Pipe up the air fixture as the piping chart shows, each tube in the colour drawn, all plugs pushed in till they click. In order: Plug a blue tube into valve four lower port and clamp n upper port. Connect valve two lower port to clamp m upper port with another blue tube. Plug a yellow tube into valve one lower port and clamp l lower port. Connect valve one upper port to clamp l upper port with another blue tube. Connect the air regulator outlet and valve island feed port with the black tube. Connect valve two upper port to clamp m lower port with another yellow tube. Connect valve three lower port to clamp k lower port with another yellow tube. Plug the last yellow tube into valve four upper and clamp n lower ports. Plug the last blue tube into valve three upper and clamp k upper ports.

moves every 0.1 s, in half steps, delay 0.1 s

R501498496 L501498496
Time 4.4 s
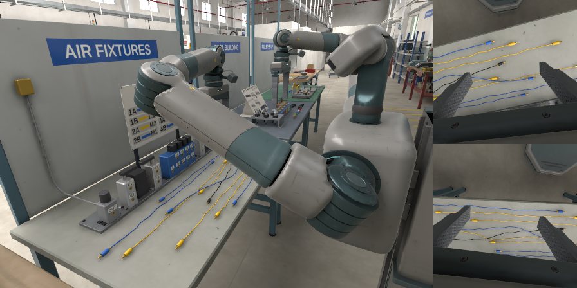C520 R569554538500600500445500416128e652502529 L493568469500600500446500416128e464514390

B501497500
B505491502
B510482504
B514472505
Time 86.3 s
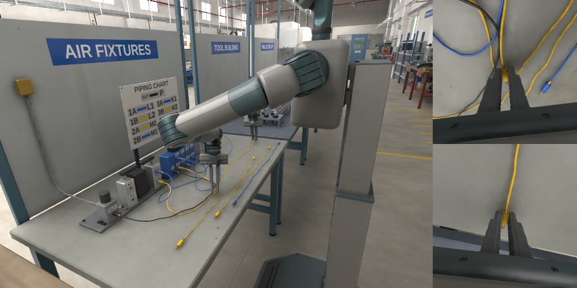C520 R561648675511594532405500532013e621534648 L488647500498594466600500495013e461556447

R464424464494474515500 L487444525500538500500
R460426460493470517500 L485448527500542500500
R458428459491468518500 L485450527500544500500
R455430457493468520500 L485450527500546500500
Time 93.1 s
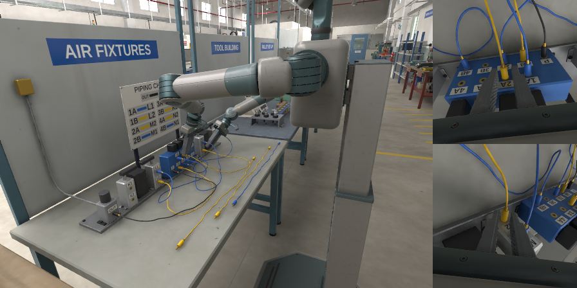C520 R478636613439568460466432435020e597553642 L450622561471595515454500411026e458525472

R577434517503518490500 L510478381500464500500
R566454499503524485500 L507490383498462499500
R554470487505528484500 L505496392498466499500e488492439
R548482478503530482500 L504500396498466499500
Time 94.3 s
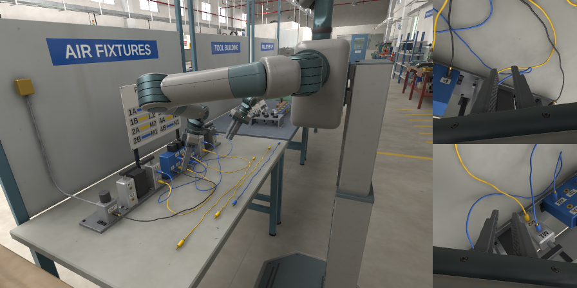C520 R510623610450587498420453462025e617538648 L454619500467594494518500402026e452522430

R562508473508540479500 L508508372500458500500
R562508473508540479500 L509508370497460500500
R563510472508540479500 L509510373498460499500
R562512473507540478500e446522490 L510512371498458499500
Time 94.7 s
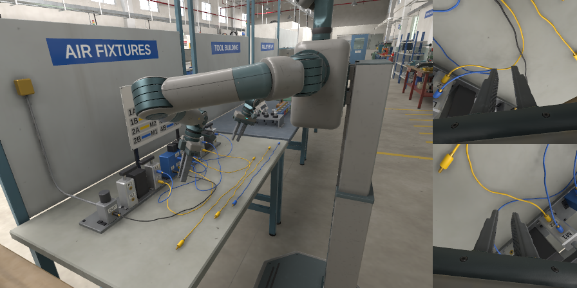C520 R521624606463592512408466481025e612542647 L454620478470594486543500410026e455523412

R562516473507540478500 L509516373500458500500
R558518475507540478500 L508520374499458502500e540506405
R557524477507540478500e439528482 L508526377499460502500e545504412
R554530477507540478500e440530481 L510532378499460502500e544506416
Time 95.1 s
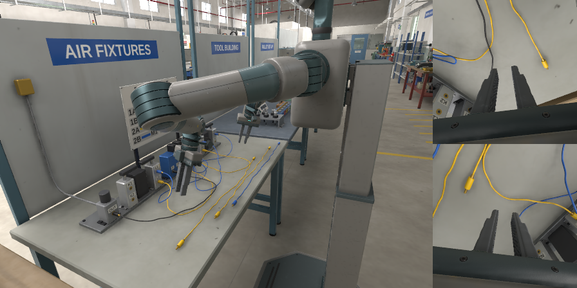C520 R531627601480595523402478504025e604547645 L456623455475594479564500423026e462524393

R553536479508540476500 L509538380500458500500
R549538481507540478500 L508542384499460502500
R546538482507538478500 L507544393497464500500
R543536482507534480500 L509544410498470499500
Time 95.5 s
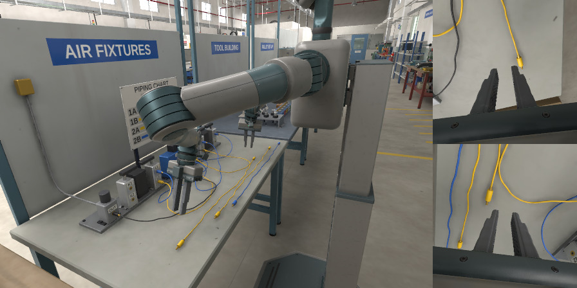C520 R540633598499596529404491528025e595553642 L456630434480594473581500442026e470526378

R533528485505528484500 L506544445500480500500
R524520491503520490500 L503538475
L502524494
hold
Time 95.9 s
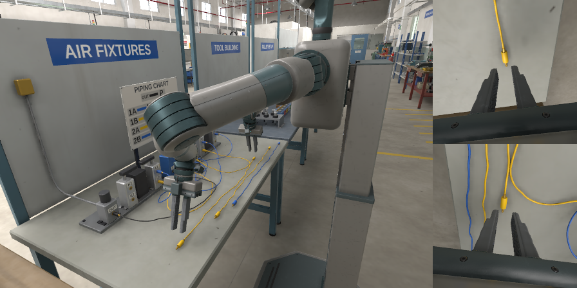C520 R546639595515594531410500545025e590559638 L457638422485594470589500454026e475528371

R503500500
hold
hold
L503498500
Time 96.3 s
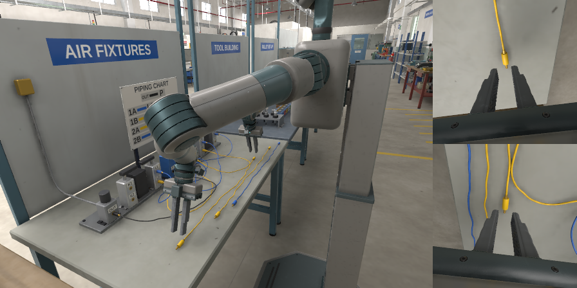C520 R547639595516594530411500546025e590559638 L457640422484594470589500454026e475529372

hold
R503500502 L503498502
R503502502
L503498502
R503500502
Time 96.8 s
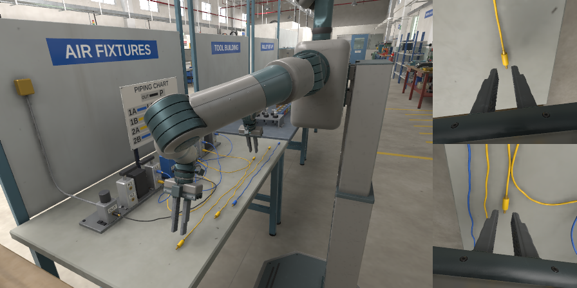C520 R547640595516594530411500546025e590559638 L457640422484594470589500454026e475529372

hold
hold
R501514498500498500500 L504514501
R501530498500496500500 L504530501
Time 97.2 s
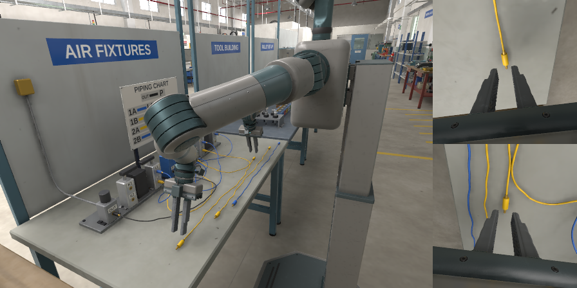C520 R547640595516594530411500546025e590559638 L457640422484594470589500454026e475529372

R502546497500494500500 L504544501e485516524
R501548498500494500500 L503548502
R501546498500494500500 L504544501499500502500
R503538500500494503500 L507536500
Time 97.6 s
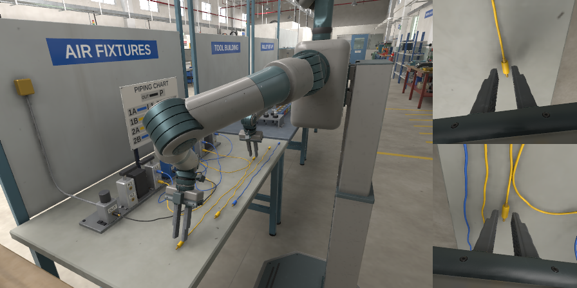C520 R547647595515594531410501543025e590562636 L458648423485594470589500454026e473532375

R504524498 L504522501
hold
R502500501500500500500
R502498501500500500475 L502498501500500500474
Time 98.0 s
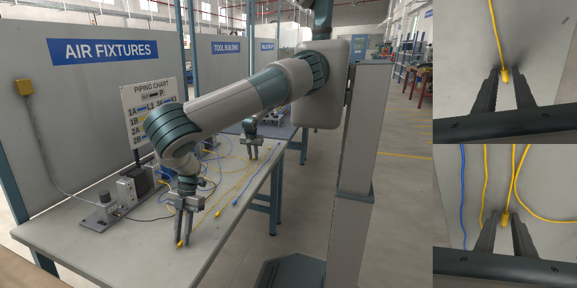C520 R547652594514594532409500541025e590564635 L458652423484594469589500454026e472535377

hold
hold
hold
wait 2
R499478494 L504476505
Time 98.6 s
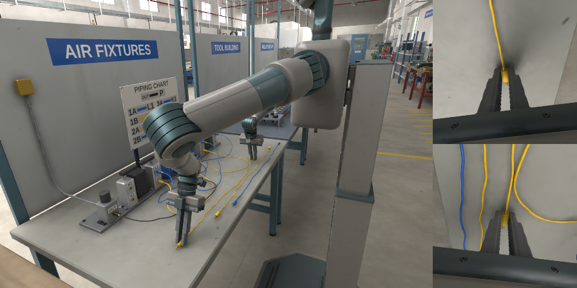C520 R547652594514594532409500541013e590564635 L458652423484594469589500454012e472535377

R493456490500496500500 L502454511500504500500
R475438484500484500500 L495436521500516500500
R459432482500472500500 L483434527500530500500
R444430479500464500500 L474434533500540500500
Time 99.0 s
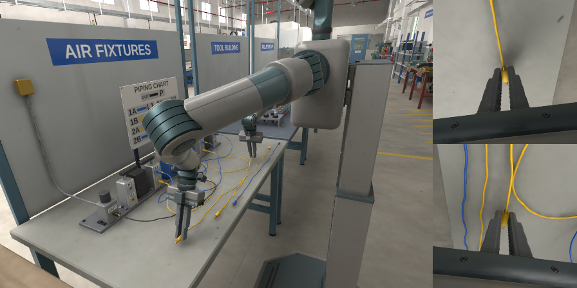C520 R545646593513594532407500538013e589562636 L458646424483594470587500451012e472532376

R437432478501460498500 L470438535499544502500
R432438477501458498500 L466442537499544502500
R429444478502456501500 L464446538499544502500e492468504
R425452477502456501500 L462450542500544500500
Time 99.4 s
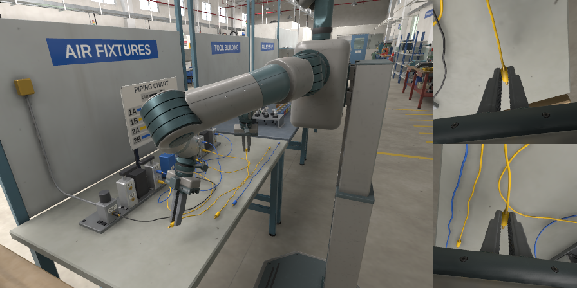C520 R534634589505594534401500515013e578557635 L453635431476594475572500430012e472527375

R422460475502456501500 L461458546500544500500
R417470474500456500500 L456466550500544500500
R414478472500456500500 L452474552500546503500
R411482472499458502500 L450478555500546503500
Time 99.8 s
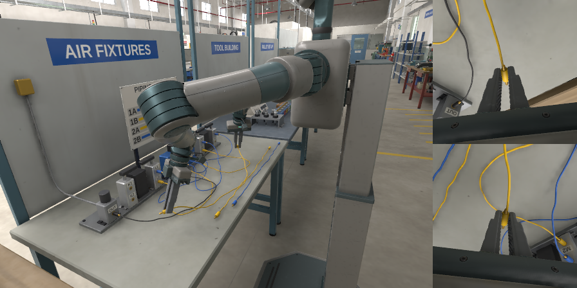C520 R522627586497593535400500491013e568552632 L446628437471594481553500415012e471522376

R410484471500458503500 L450482555500546503500
R411484472500456503500 L450482558500544500500e481482526
R410484471500456503500 L451482556500544500500e480480530
R411486469499456502500 L450484558502544501500
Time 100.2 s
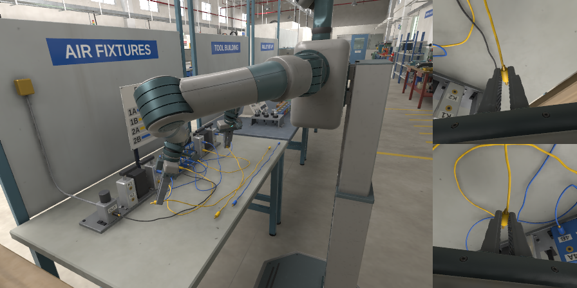C520 R504624580486593533407500462013e558548628 L436624448466594491524500403012e468520380

R411488472499456502500 L451488556502546501500
R414496472500456500500 L453494554500546503500
R414504472500456503500 L454502553500546503500
R416518473500456503500 L455514551499544502500
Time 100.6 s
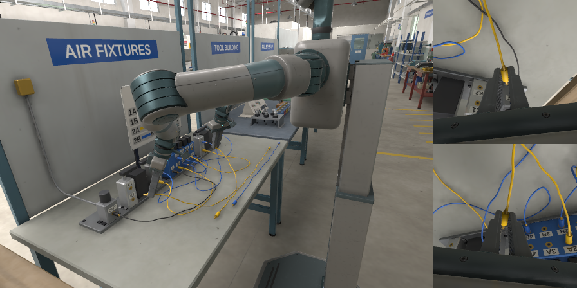C520 R487622575478593528421500439013e551543624 L427622458465594501497500400012e465517384

R419528472500456503500 L458526551500544500500
R421540476499458502500 L459534549500544500500
R424548479499460502500 L460544548502544501500e484528535
R437562488499470502500 L462560539502534501500e482542544
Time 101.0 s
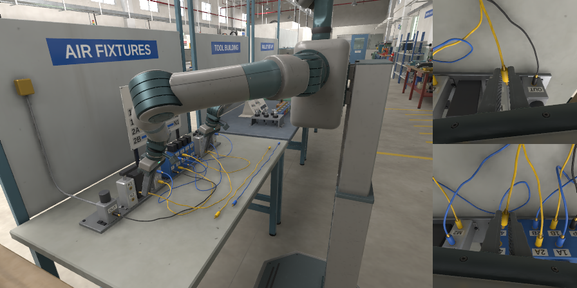C520 R472627570471593522440500420013e544543619 L419627467466594511469500405013e462518391

R450572498500480503500 L464572533502522501500e482552551
R461562509 L465560524
R469542515 L470542520
R483518513 L482518511
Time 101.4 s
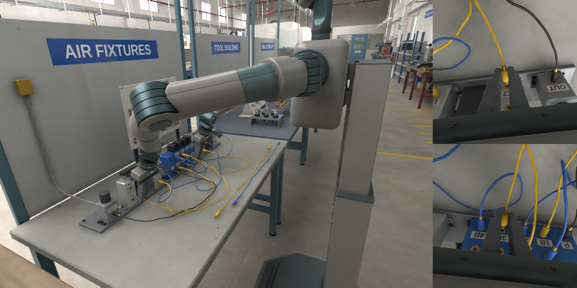C520 R462637569468593517452500412013e541548614 L412637473469594516455500411013e460525398

L494504505
R502498501500500500500
hold
hold
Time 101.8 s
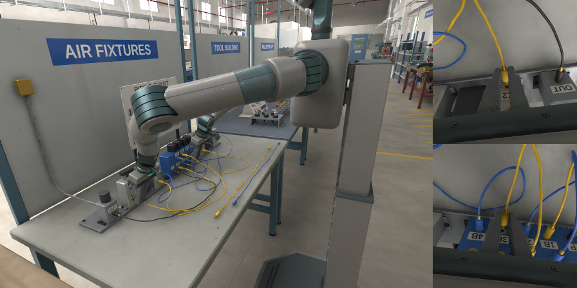C520 R459641571468593517453500412013e541549613 L409641475468593517454500411013e459527401

R496500505 L498498503500502500500
R492500507498498499500 L492500507
R488498509 L491498508
R487496511 L488498509
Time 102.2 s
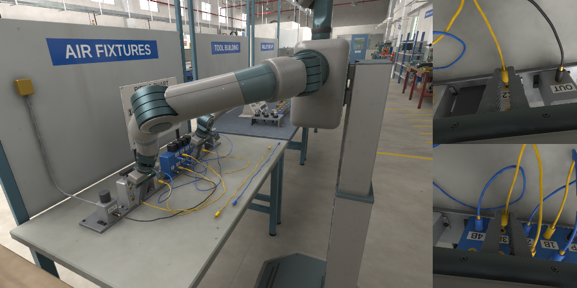C520 R458641571468593517453500412013e540549612 L408641475468593517453500411013e459527402

R482496511 L483496510
R478498513 L478496513
R466498520 L470498517
R466500520 L465498521
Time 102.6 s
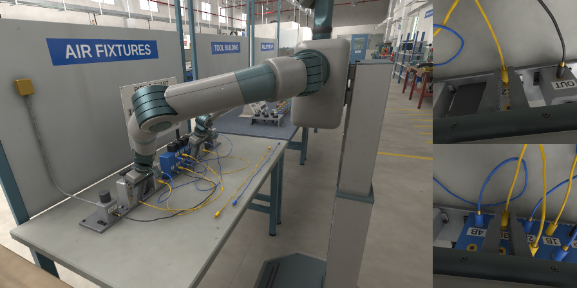C520 R456641573469594516453500412013e539549612 L406641476469594517453500412013e458527404

R470500517 L467496518
R475500514502500504500
L475498514
R482500511 L485498511
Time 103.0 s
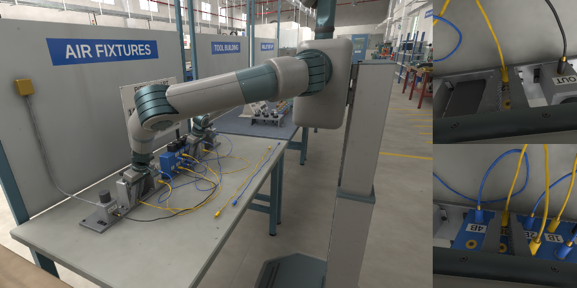C520 R454641574471594515453500411013e538548610 L403641478471594516454500411013e457528408

R494500505 L496498505
R506500499 L508498499
R507500498 L510498497
L510498497
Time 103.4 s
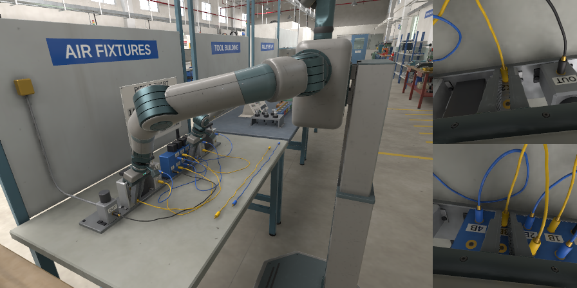C520 R454641574470594516453500412013e538548611 L403641478470594516454500411012e457528406

R506500499
hold
hold
R506500499500500500510 L508498499498500499510
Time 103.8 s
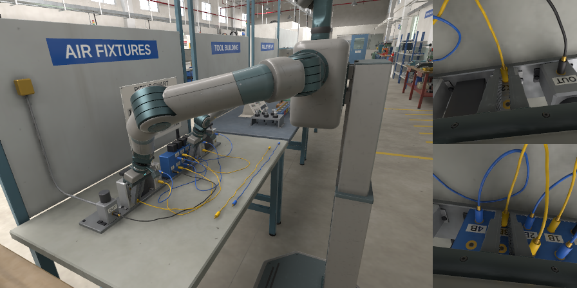C520 R454641574468593517453500412013e539549612 L403641478468593517453500411012e457528405

hold
hold
hold
R506486499 L506488499
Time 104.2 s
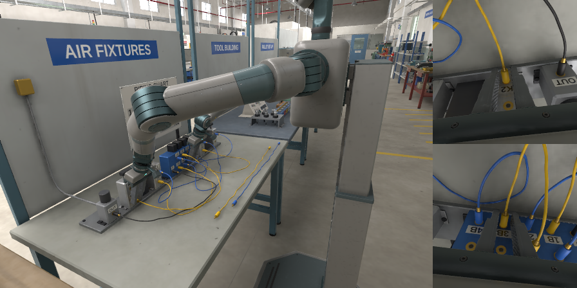C520 R454641573468593517453500412023e539549611 L404641477469594516454500411022e458528405

R512466497 L512470497
R528440496500502500503 L528450493500492500503
R545418496500506500500 L545440489500480500500
R569416511500516500500 L561438488500470500500
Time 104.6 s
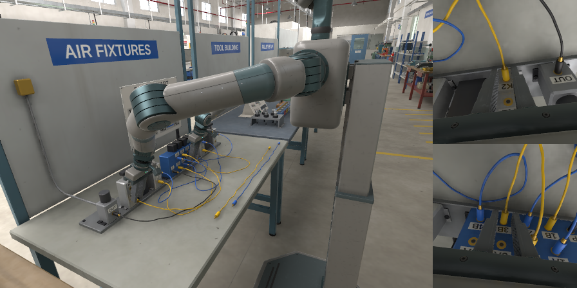C520 R455638573468593517453500412025e540546613 L405639477469594516454500411024e458525402

R593434532500528500500 L567442490500462500500e505478484
R610458553498538499500 L569448491500460500500e503480490
R617474564498542499500 L572456491500458500500
R620482566498544499500 L574466490498458499500
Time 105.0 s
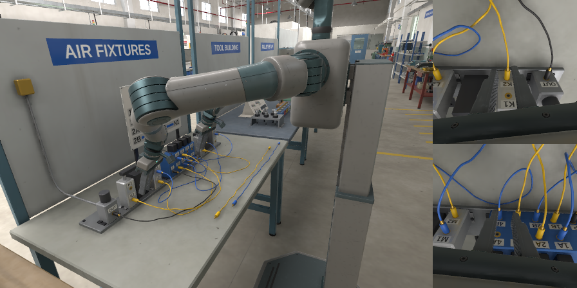C520 R470624576470593521441499419026e547540622 L417627474466593510474500403025e460521397

R623488566500544497500 L577476487498458499500
R623496566500546497500 L579488486498458499500
R623506566500546497500 L582498486500458500500
R622512567500546497500 L584508487500458500500
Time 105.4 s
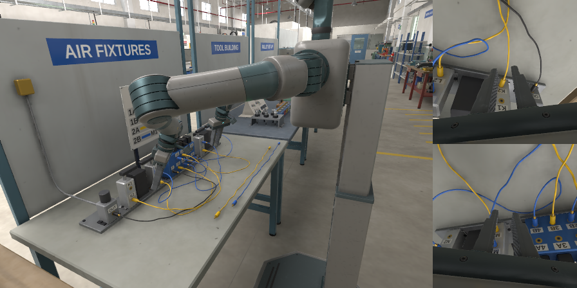C520 R491622588477593527422499438026e561540632 L430623472465594500500500400025e460521396

R622516567500544497500 L585512486498458499500e491520526
R622516567501544498500 L585514486498458499500
R621516564500544500500e591500535 L587514487498458499500
R623516563500544500500 L587516487501458498500
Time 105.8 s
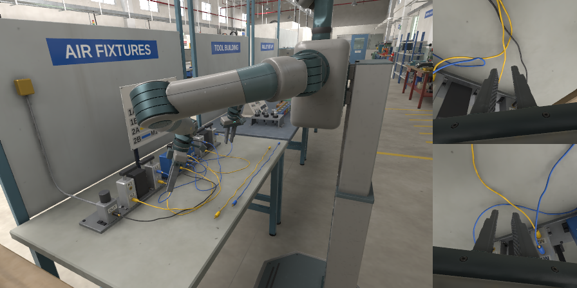C520 R512624599486594532408499461026e577542640 L444624469466594491526500403025e459525399

R621514562498544499500 L587516487501458498500
R621514562500544497500 L585516486500458500500
R618516562500544497500 L586518484498458499500
R618518562501544498500 L585520486498458499500
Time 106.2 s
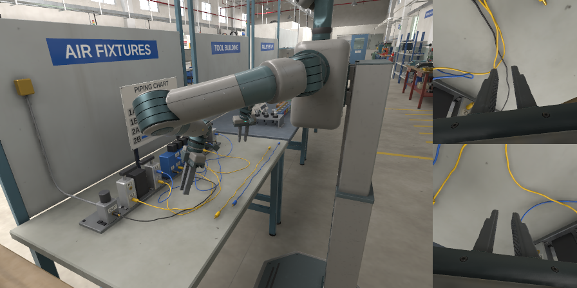C520 R531627609493594534401499484026e595541645 L458627467469594484547501412025e458531403

R618522562500544500500 L584522487498458499500e497542530
R618526562500544500500 L582526486500458500500e500544530
R617530561498544499500 L581530485500458500500e504548528
R613534559500544497500 L578534485500458500500e506550522
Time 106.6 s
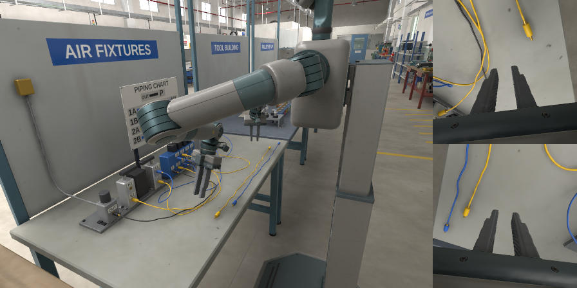C520 R554631622504594534401499514026e615539648 L474631465475594476570500429025e458539409

R607534554501542498500 L572534486501460498500
R590530546500534500500 L561530488501466498500
R571524535500526500500 L546522492501476498500
R545514523500518500500 L532514494500484500500
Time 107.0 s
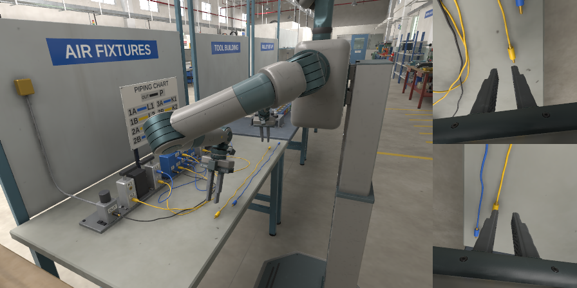C520 R573638632513594531408500539026e631536647 L487638462482594471586500448025e460548411

R523506509
hold
hold
hold
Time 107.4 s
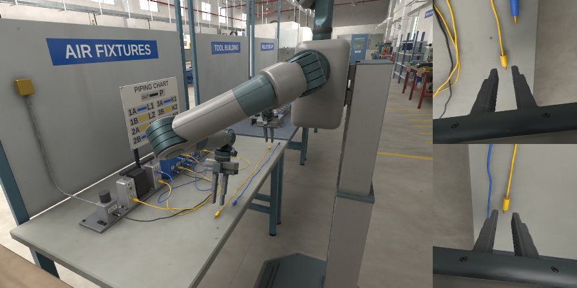C520 R579640635516594530411500546026e635535646 L491639462484594469589500454025e461551412

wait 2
R501498496 L501500496
hold
R501496496
L500500497
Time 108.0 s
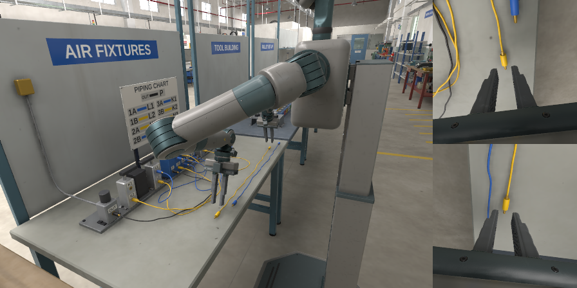C520 R579640635516594530411500546026e635535646 L491639462484594469589500454025e461551412

hold
hold
R501514498 L501514498
R501530498 L501530498
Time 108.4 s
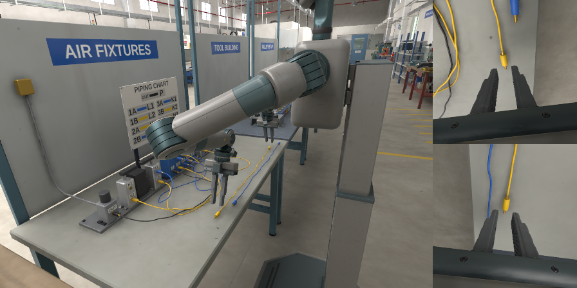C520 R579640634516594530411500546026e635535646 L491640462484594469589500454025e461551412

R501546498 L502546497
R501548498 L501550498500500500500
R500544497500498500500 L503546500
R500538497 L500538500
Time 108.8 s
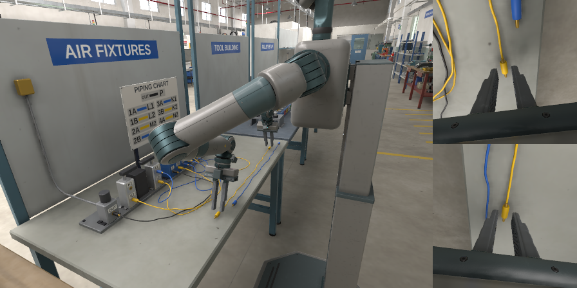C520 R579648635516594530411500546026e633538646 L491648461485594469589499454025e462554413

R501522498 L501522498
R501510498
L501502498
R501498498502500501474 L501500498500500500474
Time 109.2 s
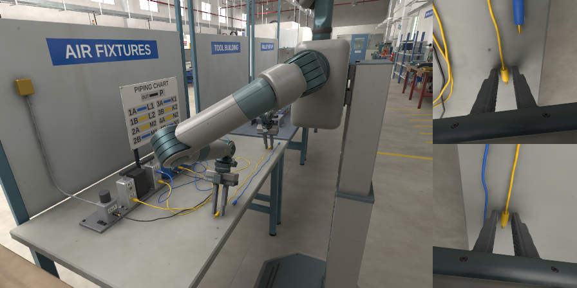C520 R579652635516594530411501545026e631541646 L491652462485594469589500454025e463557413

hold
hold
hold
hold
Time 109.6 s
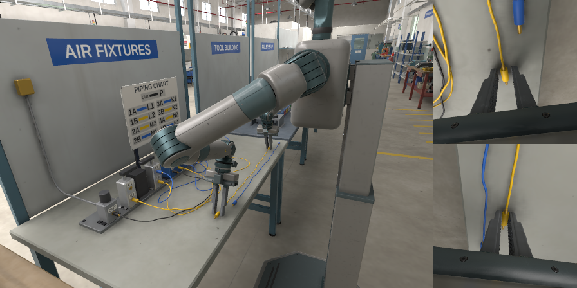C520 R579652635515594531411500545013e631541646 L491652462485594469589499454025e463557413

hold
hold
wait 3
R496474492500498500500 L503480502
R491452488500496497500e494482505 L503460512502504501500
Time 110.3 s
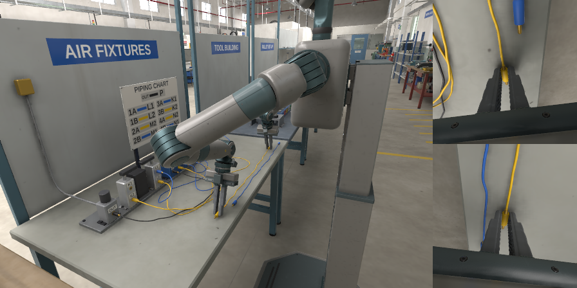C520 R579652635515594531411500545012e631541646 L491652462485594469589499454012e463557413

R474434488503484492500e477482508 L498444536503514500500
R460432493506474485500 L492440558504524501500
R448432496507464480500 L485442578504532501500
R442434497507462478500 L482444589503538502500e475464578
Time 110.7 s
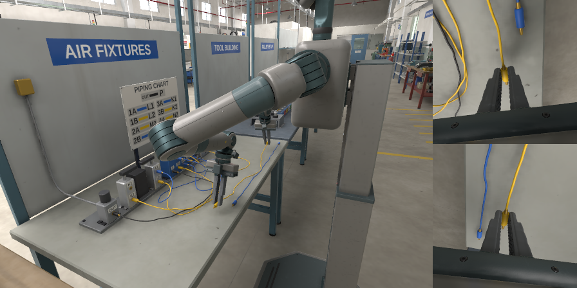C520 R574641633517593534407504535012e629538647 L490642469482594473584501446012e461554417

R440436498508460479500 L481448593503540502500e477462582
R440440498508460479500 L482450596505540504500e479460579
R437448498508460479500 L481458597506540502500
R431454496508460479500 L479464599506540502500
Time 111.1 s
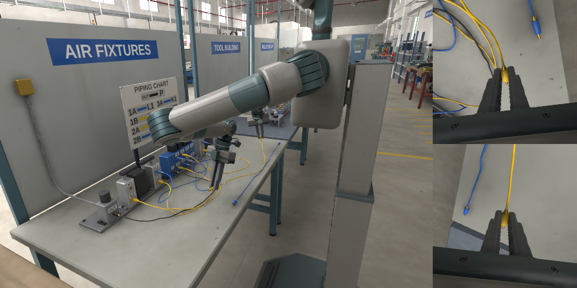C520 R564631633519589541402514515012e617538648 L487634484475595479571503430012e457547431

R424464499508460479500 L478472601506542502500
R420470498508460479500 L477476602508542503500
R418474497508460479500 L477478605508542503500
R418476497508460479500 L477480605508540503500
